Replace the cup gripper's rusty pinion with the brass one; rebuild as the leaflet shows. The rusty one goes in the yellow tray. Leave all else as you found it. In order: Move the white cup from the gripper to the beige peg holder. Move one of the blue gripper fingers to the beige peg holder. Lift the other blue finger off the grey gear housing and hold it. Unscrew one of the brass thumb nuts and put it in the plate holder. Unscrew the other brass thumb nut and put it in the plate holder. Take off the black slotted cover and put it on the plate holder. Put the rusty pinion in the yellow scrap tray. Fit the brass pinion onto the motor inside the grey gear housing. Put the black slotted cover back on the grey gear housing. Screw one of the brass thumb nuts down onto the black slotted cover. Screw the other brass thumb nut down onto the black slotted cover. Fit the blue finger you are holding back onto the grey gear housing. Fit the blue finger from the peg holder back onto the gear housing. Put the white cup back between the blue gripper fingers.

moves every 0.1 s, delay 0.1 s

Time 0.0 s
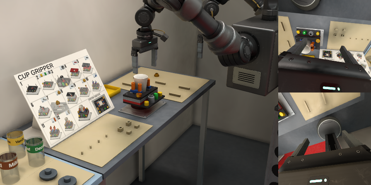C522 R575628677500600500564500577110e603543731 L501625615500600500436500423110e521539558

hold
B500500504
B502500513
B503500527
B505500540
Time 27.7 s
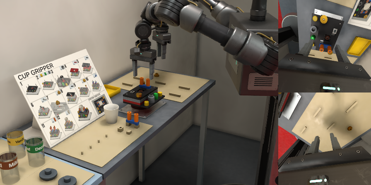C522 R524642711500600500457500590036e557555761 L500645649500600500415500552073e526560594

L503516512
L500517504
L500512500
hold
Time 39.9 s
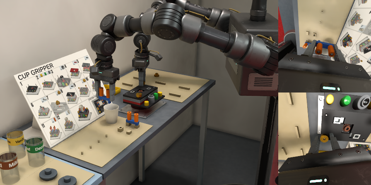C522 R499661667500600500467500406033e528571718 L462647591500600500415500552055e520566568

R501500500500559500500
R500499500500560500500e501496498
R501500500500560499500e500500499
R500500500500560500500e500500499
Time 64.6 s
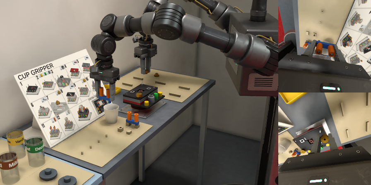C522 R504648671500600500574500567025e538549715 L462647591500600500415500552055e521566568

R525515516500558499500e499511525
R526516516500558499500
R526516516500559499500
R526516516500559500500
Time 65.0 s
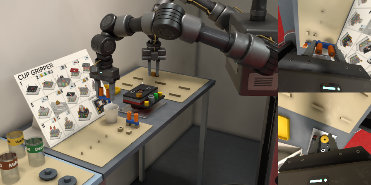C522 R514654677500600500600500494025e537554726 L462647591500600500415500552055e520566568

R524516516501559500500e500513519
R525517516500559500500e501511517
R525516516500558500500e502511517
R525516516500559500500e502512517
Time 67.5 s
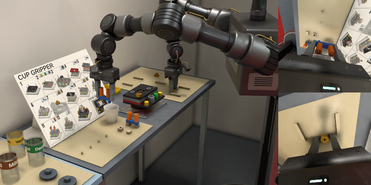C522 R539681693500600500448500414035e534576743 L462647591500600500415500552055e520566568

R501492500
R500483500
R500472500
R498464496500504500500
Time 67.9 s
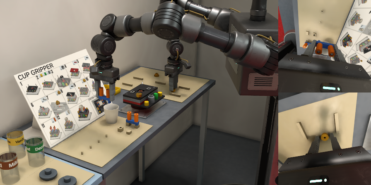C522 R539677693500600500448500414035e535574743 L462647591500600500415500552055e520566568

R493461490500509500500
R486466480500516500500e506470483
R478474469500525500500e498476472
R473481461500532500500e492485463
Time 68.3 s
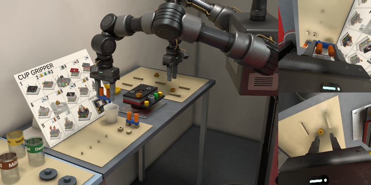C522 R535663688499600500436499423035e539562741 L462647591500600500415500552055e520566568

R470485457500536500500e488492460
R469487456500537500500e488496459
R469488456500537500500e489498459
R470488456500537500500e490500459
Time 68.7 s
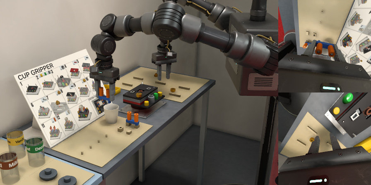C522 R524657671500600501407500463035e535557726 L462647591500600500415500552055e520566568

R469487455499537500500e492501458
R469488455499537500500
R469488456500536501500
R469488456500537501500
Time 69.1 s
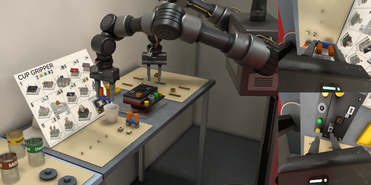C522 R510651651500600500402500519035e532558705 L462647591500600500415500552055e521566568

R469487456500537501500
R471490459500534500500
R475495464500530500500
R481503473500523501500
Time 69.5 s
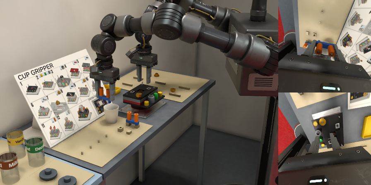C522 R500647636501600500419500558035e531561690 L462647591500600500415500552055e520566568

R488512484500514501500
R494517493500507501500
R497516497
R500511499
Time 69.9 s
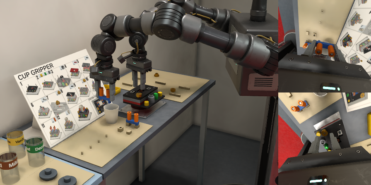C522 R495653630500600501431500573035e530568679 L462647591500600500415500552055e520566568

hold
hold
hold
hold
hold
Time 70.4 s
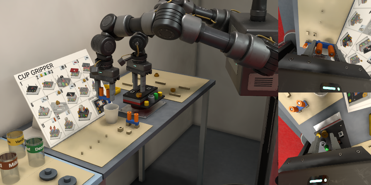C522 R495654630500600500431500572035e530569679 L462647591500600500415500552055e520566568

R500503500
R500507501
R500514501e498506501
R500517501e497508500
R500515500e497509500
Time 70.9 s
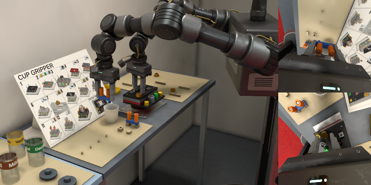C522 R495657630500600500431500572035e529571679 L462647591500600500415500552055e520566568

R500510500e498506501
R500506500
hold
hold
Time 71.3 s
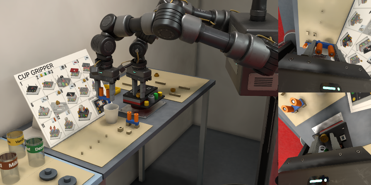C522 R495661630500600500431500572035e528573679 L462647591500600500415500552055e520566568

R500499500500500500480
hold
hold
R500500501
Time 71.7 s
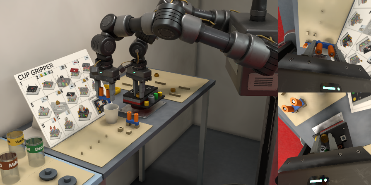C522 R495661630500600500431500572024e528573679 L462647591500600500415500552055e520566568

hold
hold
R500500501500489500500
R500500501500477500500
R500500501500461500500
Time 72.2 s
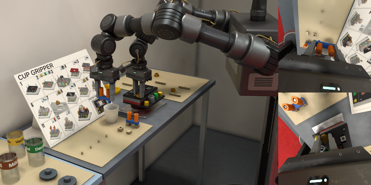C522 R495661630500600500425500566024e529573679 L462647591500600500415500552055e520566568

R500500501500450500500
R500500501500444500500e507485495
R500500501500443500500
R500500501500442500500e503493497
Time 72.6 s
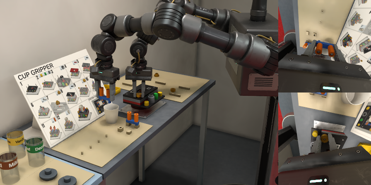C522 R495661630500600500400500495024e531568677 L462647591500600500415500552055e520566568

R500500501500442500500e500499500
R499500501500442500500e499502501
R499500501500444500500e500501500
R499500501500443501500e500500500
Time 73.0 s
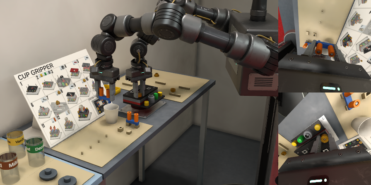C522 R495661630500600500427500432024e531567677 L462647591500600500415500552055e520566568

R499500501500443501500e500499500
R499500501500443501500e500499501
R499500500500443500500e499502500
R499500500500443500500
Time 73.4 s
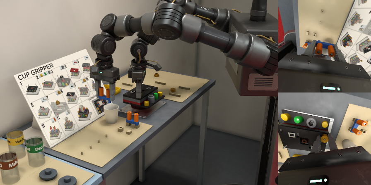C522 R495661630500600500496500400024e531567677 L462647591500600500415500552055e520566568

R499500500500443500500e500500500
R499500500500442500500e500500501
R499500500500443500500e500500501
R499500500499442500500e501498500
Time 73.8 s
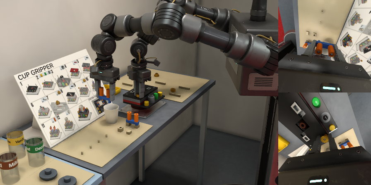C522 R495661630500600500575500434024e531567677 L462647591500600500415500552055e520566568

R499500500499443500500e500500501
R499500500500443500500e499502501
R499500500500443500500
R499500500500443500500e500500499
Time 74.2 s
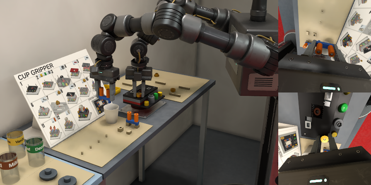C522 R495661630500600500600500496024e531567677 L462647591500600500415500552055e520566568

R500500500500443500500e499502501
R500500499500443500500
R500500499500444500500
R500500500500454500500
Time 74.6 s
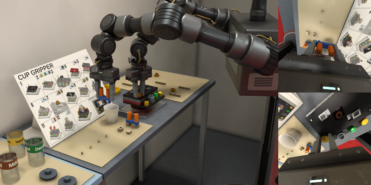C522 R495661630500600500573500568024e531567677 L462647591500600500415500552055e520566568

R500500500500466500500
R500500500500481500500
hold
hold
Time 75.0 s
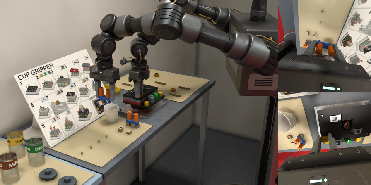C522 R495661630500600500540500592024e533563675 L462647591500600500415500552055e520566568

hold
R500500500500512500510
R500500500500525500509
R500500500500540500500
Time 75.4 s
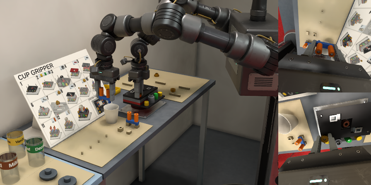C522 R495661630500600500549500587024e533564675 L462647591500600500415500552055e520566568

R500500500500552500500
R500500500500559500500
R501500500500560500500
R501500500500559500500
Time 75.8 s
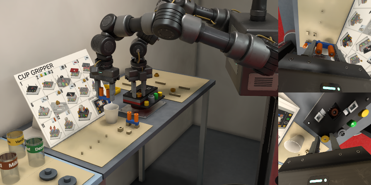C522 R495661630500600500594500535033e531568677 L462647591500600500415500552055e520566568

R500500500500560500500
R500500500500559500500
R500500500500560500500e497508502
R500500500500560500500
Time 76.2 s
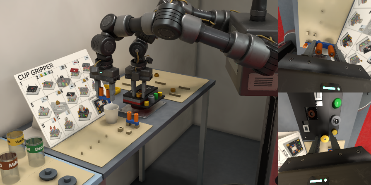C522 R495661630500600500589500455033e528574680 L462647591500600500415500552055e520566568

R500500500500560500500e499503500
R501500500500561500500e500500499
R500499500500560500500e502494498
R501500500500560500500
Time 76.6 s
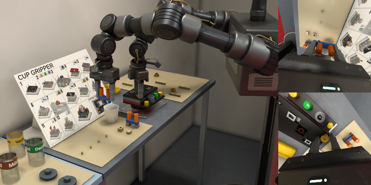C522 R495661630500600500528500404033e528575680 L462647591500600500415500552055e520566568

R501500500500560500500e500500499
R500500500500560500500e501498499
R500499501500560500500
R501500500500560500500e500500499
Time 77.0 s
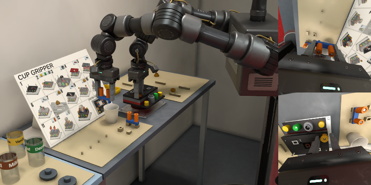C522 R495661630500600500440500420033e528575680 L462647591500600500415500552055e520566568

R501500500500560500500e500500498
R500499500500560500500e501498498
R500500500500560500500e500500499
R500500501500559499500e500500499
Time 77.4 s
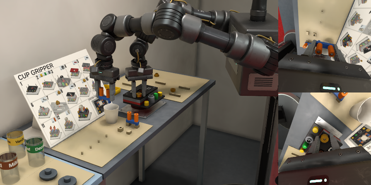C522 R495661630500600500402500480033e528575680 L462647591500600500415500552055e520566568

R500500500500560500500e500501500
R501500500500560500500e500501500
R500500500500560500500e501498500
R500500500500560500500
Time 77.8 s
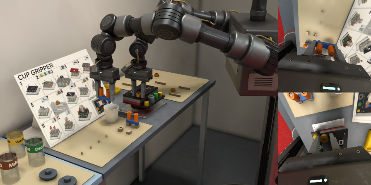C522 R495661630500600500418500558033e528575680 L462647591500600500415500552055e520566568

R500500500500558500500e498506502
R501500500500548500500e499503502
R500499501500534500482
R500499500500508500500
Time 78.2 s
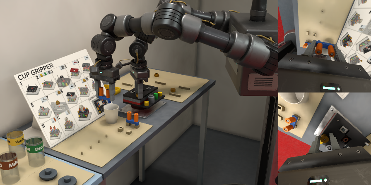C522 R495661630500600500477500597033e527576680 L462647591500600500415500552055e520566568

R500499500500484500500
R500500500500462500500e504488498
R500500500500448500500
R500500500500442500500
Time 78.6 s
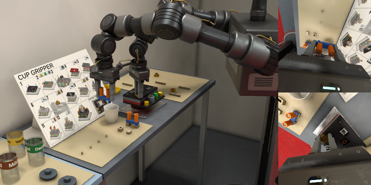C522 R495661630500600500452500588023e528575679 L462647591500600500415500552055e520566568

R500500500500440500500
R500500500500440500500e507484495
R500500500500440500500
R500500501500440500500e504492498
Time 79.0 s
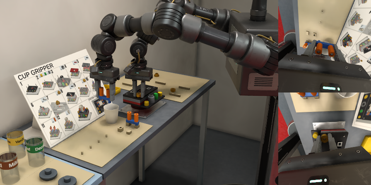C522 R495661630500600500401500515023e531567677 L462647591500600500415500552055e520566568

R500500501500439500500e501498500
R500500501500440500500e499502501
R499500500500440500500e499502501
R499500500500441500500e499502501
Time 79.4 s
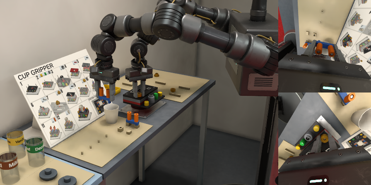C522 R495661630500600500416500445023e531567677 L462647591500600500415500552055e520566568

R499500500500440500500e500500500
R499500500500441500500e500500500
R499500500500440500500e500500501
R499500500500440500500e500500501
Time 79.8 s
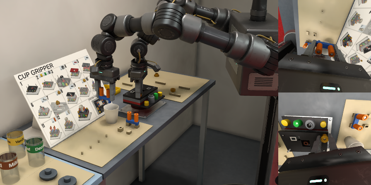C522 R495661630500600500493500400023e531567677 L462647591500600500415500552055e520566568

R499500500500440500500e501499500
R499500500500440500500e501499500
R499500500500440500500e500500500
R499500500500440500500e500500500
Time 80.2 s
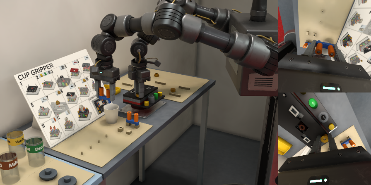C522 R495661630500600500560500420023e531567677 L462647591500600500415500552055e520566568

R499500500500440500500e500500500
R499500500500440500500e501499499
R499500500500440500500e500500500
R500500500500440500500e499502501
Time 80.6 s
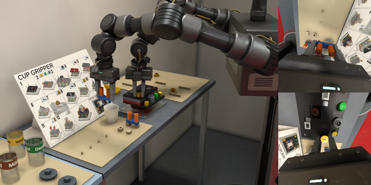C522 R495661630500600500600500490023e531567677 L462647591500600500415500552055e520566568

R500500500500440500500e499502501
R500500500500441500500
R500500500500442500500e504493495
R500500500500452500500
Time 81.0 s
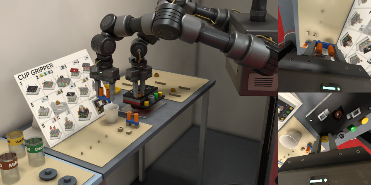C522 R495661630500600500575500566023e532566677 L462647591500600500415500552055e521566568

R500500500500464500500
R500500500500480500500
hold
hold
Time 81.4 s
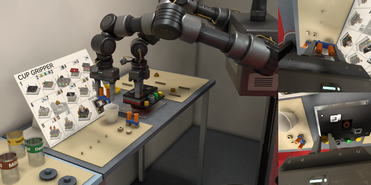C522 R495661630500600500540500592023e533564676 L462647591500600500415500552055e521566568

hold
R500500500500512500510
R500500500500525500500
R500500500500540500500
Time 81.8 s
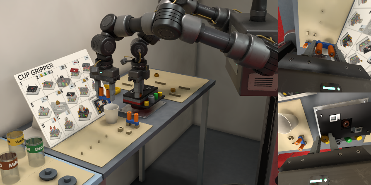C522 R495661630500600500549500587033e533564676 L462647591500600500415500552055e520566568

R500500500500551500500
R500500500500559500500
R500500500500560500500
R500500501500559500500
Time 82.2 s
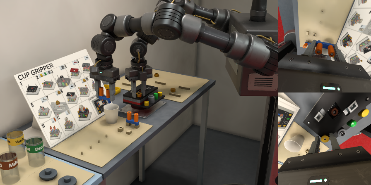C522 R495661630500600500597500525033e530570679 L462647591500600500415500552055e521566568

R500499500500559500500
R501500500500560500500
R501500500500560500500e497508501
R500500501500560500500e499502499
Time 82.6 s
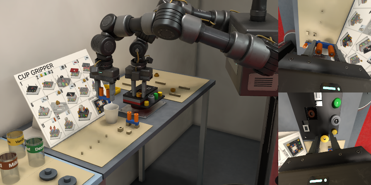C522 R495661630500600500584500446033e528575680 L462647591500600500415500552055e521566568

R500500500500560500500e500500498
R500500500500561500500e500500499
R501500500500560500500e500500499
R500500500500560500500e500500499
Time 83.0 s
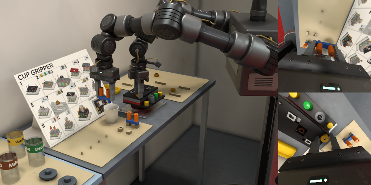C522 R495661630500600500527500404033e528575680 L462647591500600500415500552055e520566568

R501500500500560500500e500500499
R500500500500560500500e501499499
R501500500500560500500e500501500
R500499500500560500500e500501500
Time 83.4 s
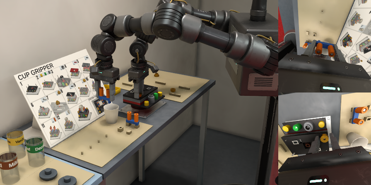C522 R495661630500600500440500420033e528575680 L462647591500600500415500552055e520566568

R500499500500560500500e500500500
R500500501500560500500e501498499
R501500500500560500500e500500500
R501500500500560500500e500500500
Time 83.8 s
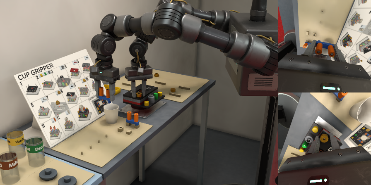C522 R495661630500600500402500480033e528575680 L462647591500600500415500552055e520566568

R500500500500560500500e500500500
R500500500500560500500e501498500
R500500500500560500500e500501500
R500499500500560500500e499503501
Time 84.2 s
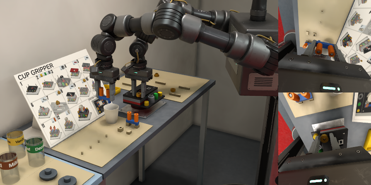C522 R495661630500600501419500558033e528574680 L462647591500600500415500552055e520566568

R500500500499558500500e499502502
R500500500499548500500
R501500500500534500481
R501499500500509500500
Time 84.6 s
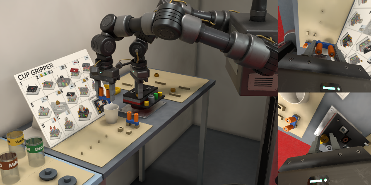C522 R495661630500600500477500597033e528575680 L462647591500600500415500552055e520566568

R500499500500485500500
R500500500500462500500
R500500500500448500500e505486496
R500500500500441500500
